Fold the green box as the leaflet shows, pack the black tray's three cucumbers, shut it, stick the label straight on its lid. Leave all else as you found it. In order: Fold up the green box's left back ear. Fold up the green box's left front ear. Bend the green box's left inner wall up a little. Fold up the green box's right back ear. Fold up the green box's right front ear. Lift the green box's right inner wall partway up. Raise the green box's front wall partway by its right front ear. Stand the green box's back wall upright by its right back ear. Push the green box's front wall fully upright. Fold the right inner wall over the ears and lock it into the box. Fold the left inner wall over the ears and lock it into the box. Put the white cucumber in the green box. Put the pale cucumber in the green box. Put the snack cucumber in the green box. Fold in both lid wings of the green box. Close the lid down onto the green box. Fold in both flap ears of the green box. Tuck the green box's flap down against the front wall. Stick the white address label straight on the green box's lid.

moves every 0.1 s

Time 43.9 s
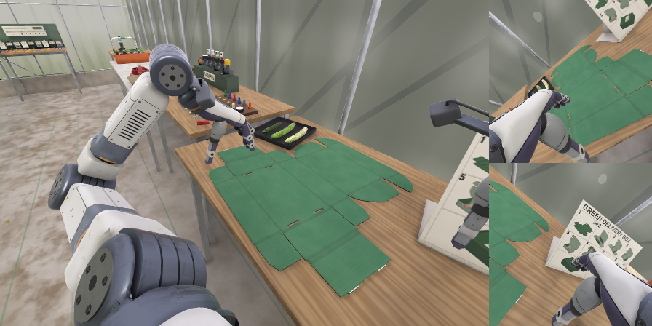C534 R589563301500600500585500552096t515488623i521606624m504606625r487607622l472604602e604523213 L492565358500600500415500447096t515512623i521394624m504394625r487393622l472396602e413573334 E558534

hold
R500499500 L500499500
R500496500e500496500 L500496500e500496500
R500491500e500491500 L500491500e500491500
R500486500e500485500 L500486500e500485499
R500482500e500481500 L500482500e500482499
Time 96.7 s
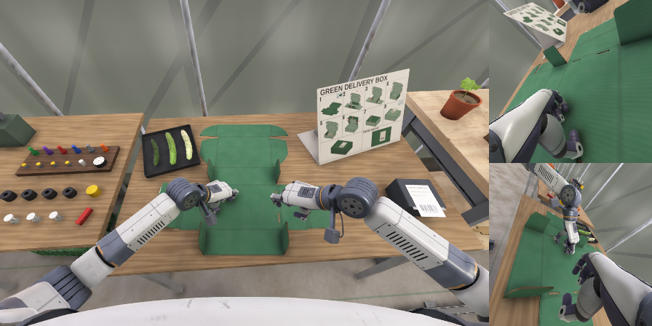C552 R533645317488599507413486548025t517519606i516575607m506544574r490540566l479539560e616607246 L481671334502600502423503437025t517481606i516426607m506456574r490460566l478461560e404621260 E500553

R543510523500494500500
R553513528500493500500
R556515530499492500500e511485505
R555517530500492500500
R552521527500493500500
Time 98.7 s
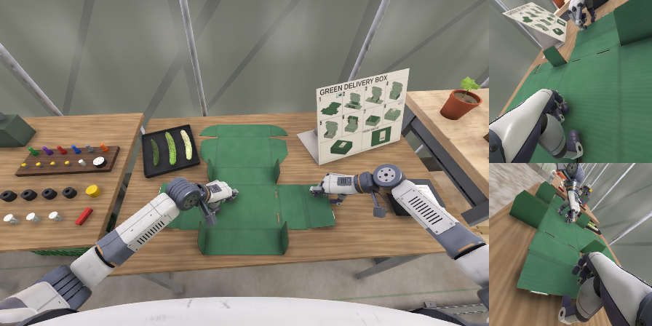C552 R568664336484598507407482531028t516517608i516575607m506544574r490540566l479539560e618603253 L481671334502600502423503437025t517481606i516426607m506456574r490460566l478461560e404621260 E500553

R489479501502500511500t503505497
R488481501503500513500t503505497
R486483501504500514500t503505498
R484487501504500514500
R484489501503500512500
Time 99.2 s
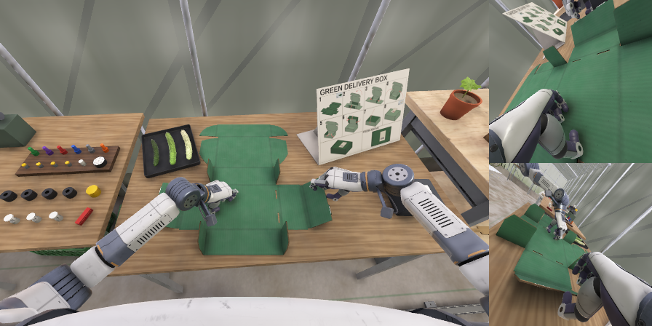C552 R563653336463592514413461528023t518522605i516575607m506544574r490540566l479539560e617605249 L481671334502600502423503437025t517481606i516426607m506456574r490460566l478461560e404621261 E500553

R484493501502500508500
R485495501500500503500t501500500
R488488501498500497500t500499501
R494482501497500494500e513484505
R514491503498500493500t499498501
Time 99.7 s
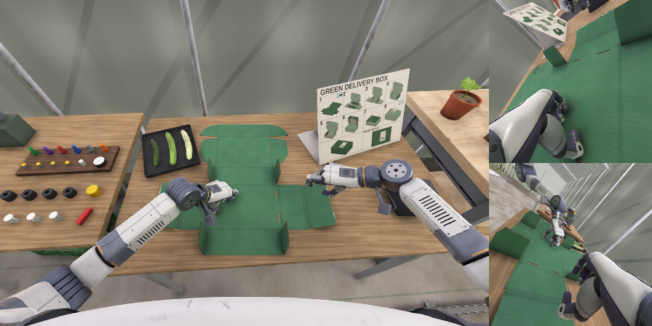C552 R559646336464593513412462529023t518521605i516575607m506544574r490540566l479539560e619603249 L481671334502600502423503437025t518481606i516426607m506456574r490460566l478461560e404621260 E500553

R533509503498500494500t498498501
R538530503497500494500
R530540503497500493500
R515530502498500495500
hold
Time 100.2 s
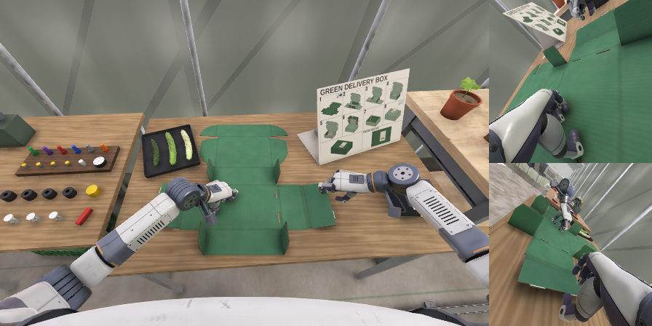C552 R573659336473596509409472530025t516520606i516575607m506544574r490540566l479539560e619602250 L481671334502600502423503437025t518481606i516426607m506456574r490460566l478461560e404621260 E500553

R501502502
R501501502500500499500
hold
hold
R499511502
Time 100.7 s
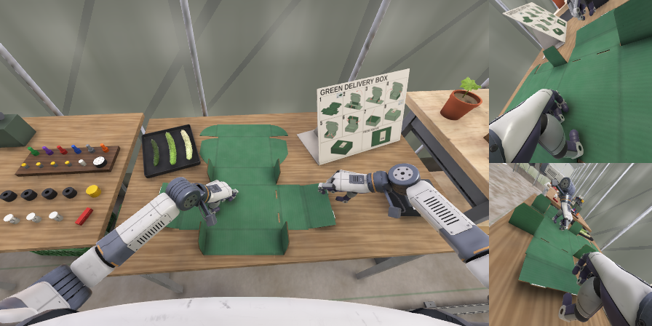C552 R573659336474596510409473530025t516520606i516575607m506544574r490540566l479539560e620602250 L481671334502600502422503437025t518481606i516426607m506456574r490460566l478461560e404621260 E500553

R498520502
R496525502 Lt503499503
R495522502
R492515502
R490507502
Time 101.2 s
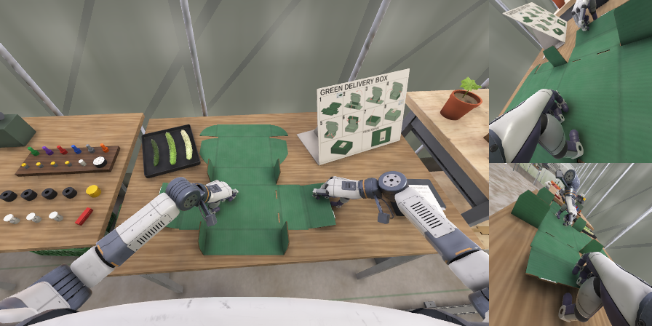C552 R570668336474596509409472530025t516520606i516575607m506544574r490540566l479539560e615607251 L481671334502600502423503437025t518481606i516426607m506456574r490460566l478461560e404621260 E500553

R487503502
R487500502500501501500
R490492502501502504500
R492483502502502507500
R492479502502502509500 Lt502499503
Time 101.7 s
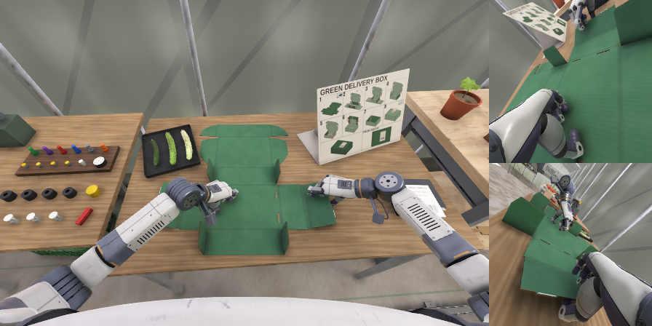C552 R564664336468594512411466531025t516519606i516575607m506544574r490540566l479539560e615608249 L481671334502600502423503437025t518481606i516426607m506456574r490460566l478461560e404621260 E500553

R489479502503502509500e503499493
R487479502502501508500
R485479502501501505500
R481478503499504499500
R477475503498507495500 Li500499500
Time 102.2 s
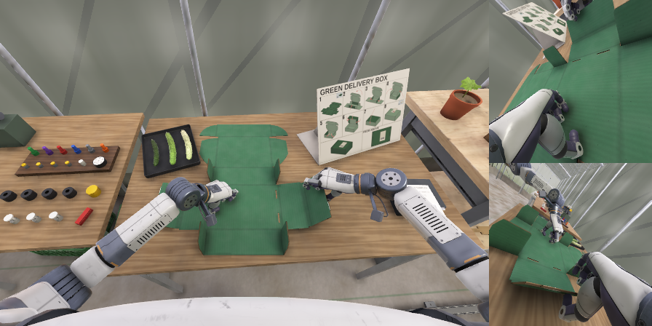C552 R556652336463592516415460535025t516519606i516575607m506544574r490540566l479539560e617606247 L481671334502600502423503437025t517481606i516426607m506456574r490460566l478461560e404621260 E500553

R473471503498506495500 Lt503499504
R469470502
R463472502
R457475502t502502499
R452481502
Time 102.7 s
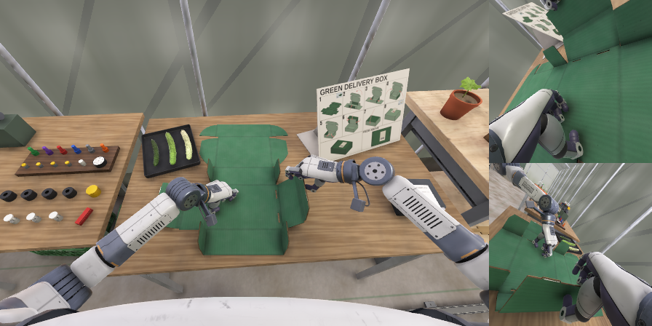C552 R538637336467593516415463538027t515517607i516575607m506545575r490540566l479539560e618603252 L481671334502600502423503437026t517481606i516425607m506456574r490460566l478461560e404621261 E500553

R449487503t503502499
R449496503t503503498m500498499
R453501503t503502499m500499500
R470503502500500501500
R490499502500500500500
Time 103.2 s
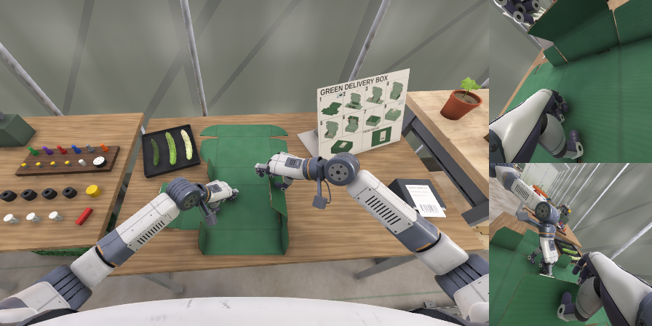C552 R518635337466593516415463538024t518520606i516575607m506543574r490540566l479539560e608610261 L481671334502600502423503437025t517481606i516425607m506456574r490460566l478461560e405621260 E500553

R507481502498500497500 Lt503499503
R514464503497500494500t500501500
R512471503498500495500
Rt499500500
Rt498499500
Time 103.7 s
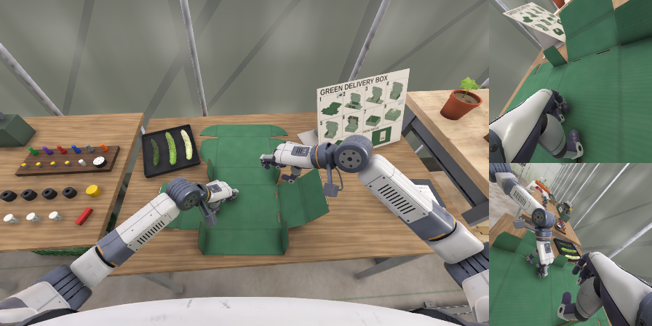C552 R522624336472595514413469539024t518520606i516575607m506543574r490540566l479539560e611605265 L481671334502600502423503437026t517481606i516425607m506456574r490460566l478461560e404621260 E500553

R500501503499500500500t498499501
hold
hold
Rt500499501i500501502
Rt501495508i499507510
Rt501485515i498518516
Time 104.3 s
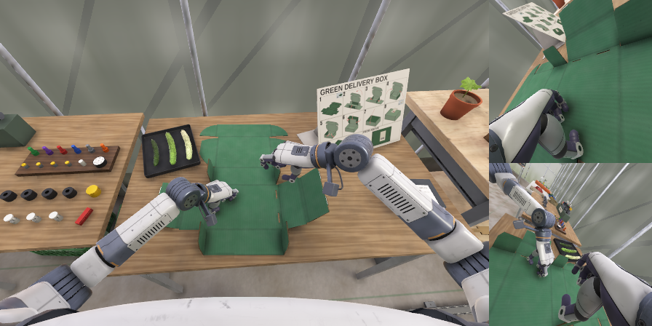C552 R522624336472595513413469539031t517516612i515580615m506543574r490540566l479539560e611605266 L481671334502600502423503437026t517481606i516425607m506456574r490460566l478461560e404621260 E500553

Rt499476515i499524513
Rt498476508i500518506
Rt500485502
Rt499494499i500504499
Rt499497499i500503499
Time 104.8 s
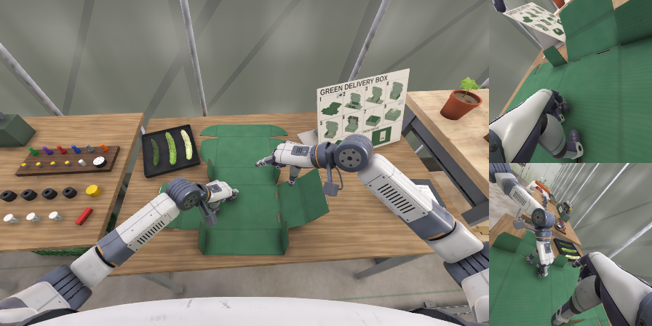C552 R522624336472595513413469539069t516489623i515604624m506543574r490540566l479539560e611605266 L481671334502600502423503437026t517481606i516425607m506456574r490460566l478461560e404621260 E500553

Lt504498503
hold
R500502502t500510501i500489502 L501511498
R501502499499499499500t500516502 L502500498
R502503494499497498500t500515501i500486501 L511492498
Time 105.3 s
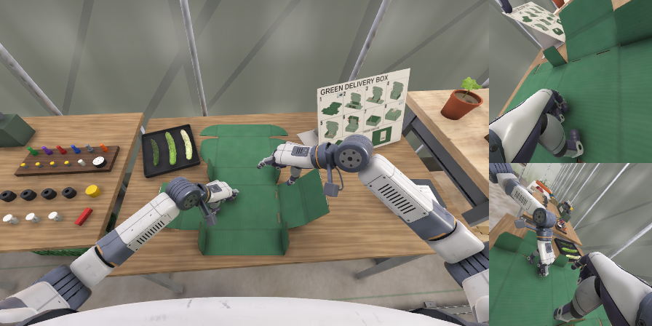C552 R522624335473595512413470538054t515500625i515595626m506543574r490540566l479539560e611605265 L482670333502600502422502437024t520479608i516425607m506456574r490460566l478461560e404621260 E500553

R504503486499495497500t500511500i500489500 L529491499
R505504479499494496500t500510500i500490500 L537496499t498501499
R507505473498492494500t500512500i500490500 L528504499t496501498
R507506471497491493500t500511500i500489500 L512511500
R506508469497490493500t500509500i500489500 L503514501t497501498
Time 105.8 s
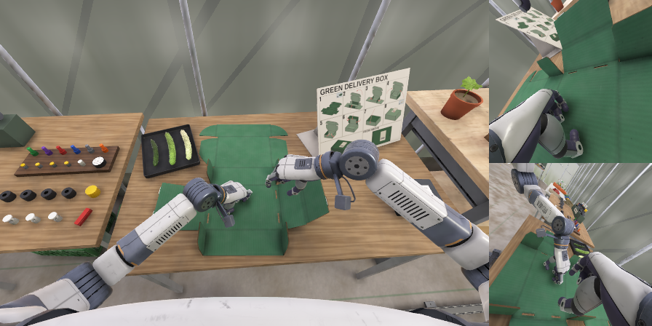C552 R525627323481598506406480527028t515517625i515577626m506543574r490540566l479539560e615602262 L494670333503600502423504437025t518480606i516425607m506456574r490460566l478461560e413624261 E500553

R506509466498489492500t500509500i500488500 L500515501
R508510466498489492500t500508500i500494500 L499518500
R509511468498489492500t500503500i500495500 L499520500t500501501
R508512472498490493500t500501499i500496499 L498521501
R506513476498491493500t500502500i500498500
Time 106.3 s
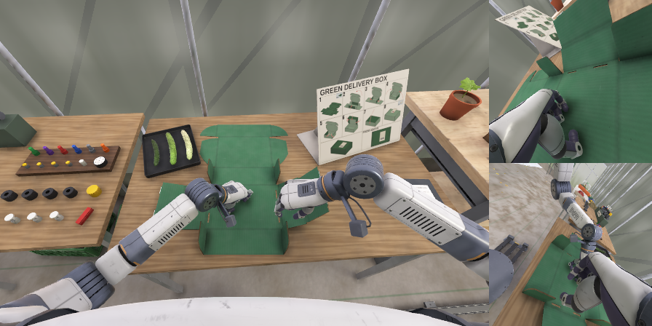C552 R529632306493600502401493509016t515525624i515567625m506543574r490540566l479539560e621598259 L494671334502600503423503437025t517480605i516425607m506456574r490460566l478461560e414625263 E500553

R505513479499492494500t500502500
R505513484499494495500 L499521501500500499500i500501501
R504513489499496497500 Lt500502502
R502514495499497498500
R501515500
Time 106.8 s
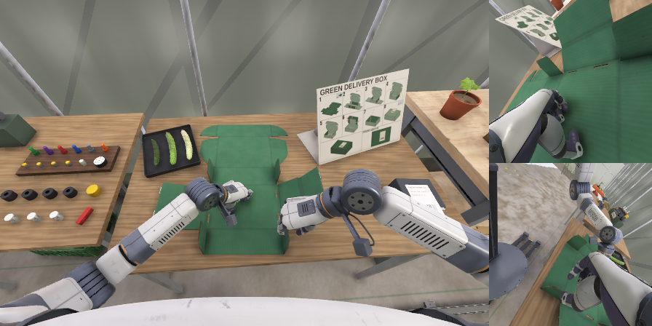C552 R531638298500600501400500501014t515526625i515568626m506543574r490540566l479539560e622597256 L494671334502600503423503436025t517481606i517426608m506456574r490460566l478461560e414625264 E500553

R501517503 L498521500
R501520504
R500522504 Lt500501502i500499501
R500522504
R500521504
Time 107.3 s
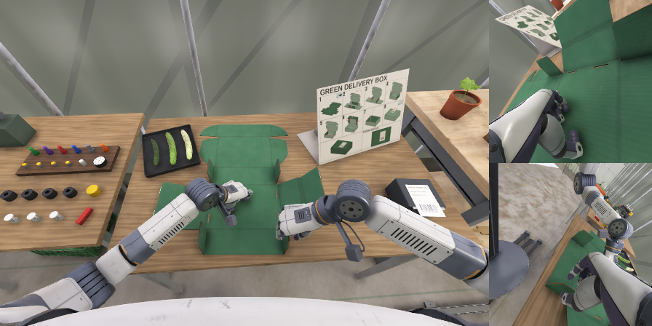C552 R531648298500600501400500501014t515526625i515568626m506543574r490540566l479539560e621599254 L494671334502600503423503436025t517481606i517426608m506456574r490460566l478461560e414625263 E500553

R499520504 Li499499500
R499516504
R499509504
R500504503 Lt499501502
hold
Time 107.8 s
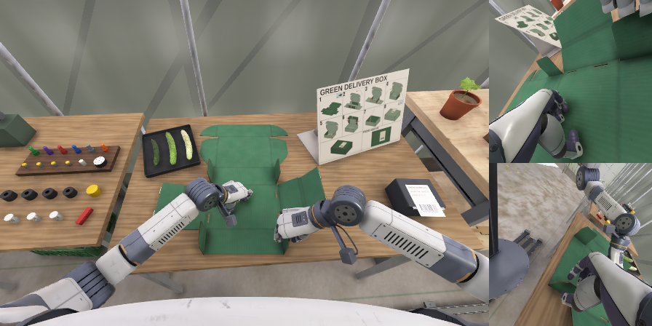C552 R531653298500600501400500501014t515526625i515568626m506543574r490540566l479539560e620601253 L494671334502600503423503436025t517480606i516426607m506456574r490460566l478461560e414625263 E500553

hold
R500501504 Lt499501503i499499501
hold
R500501505 Lt500502503
R500500505
hold
R500501504
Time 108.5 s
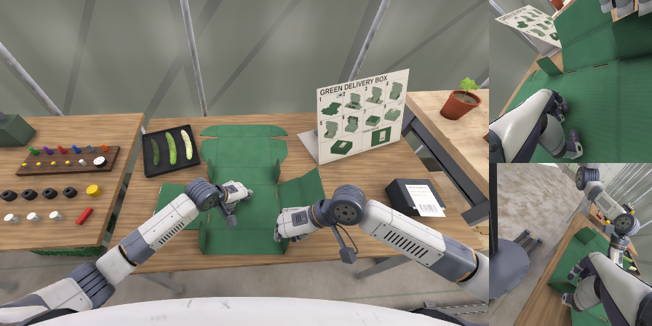C552 R530652298500600501400500501014t515526625i515568626m506543574r490540566l479539560e620601253 L494671334502600503423503436025t517481606i516426607m506456574r490460566l478461560e414625263 E500553

hold
Lt501502503
Rt500504500i500495500
Rt500506500i500493500
Ri501493500
Rt500505500i501493500
Rt500505500i501493500 Lt501502503
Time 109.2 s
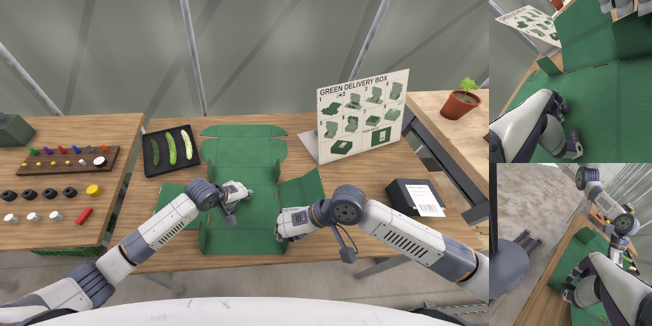C552 R530652298500600501400500501003t515533625i516559626m506543574r490540566l479539560e620601253 L494671334502600503423503437025t517481606i516426607m506456574r490460566l478461560e414625263 E500553

Rt500505500i501493500 Lt502502504
Rt500505500i501493499
Rt500505500
hold
Rt501511496i502488496m500500499r500500499l500500499
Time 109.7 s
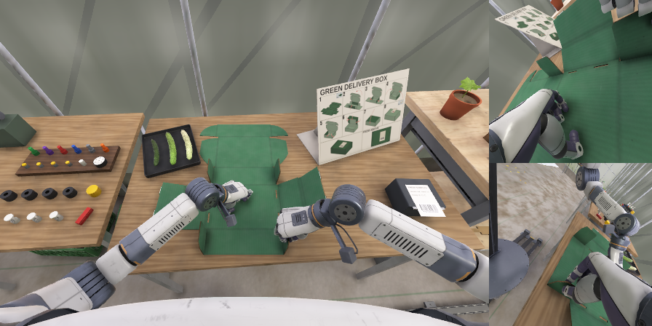C552 R530652298500600501400500501000t515538625i517553626m506543574r490540566l479539560e620601253 L494671334502600503423503437026t517481606i516426608m506456574r490460566l478461560e414625263 E500553

R499502503t502523490i504476489m500500497r500500497l501500497
R498502503t504532482i507466480
R498501503t504532483m500500497r500500497l501501497
R499501504t504533483i507467481m500500497r500500497l501500497
R499501504m500500497r500500497l500500498 Li499498501
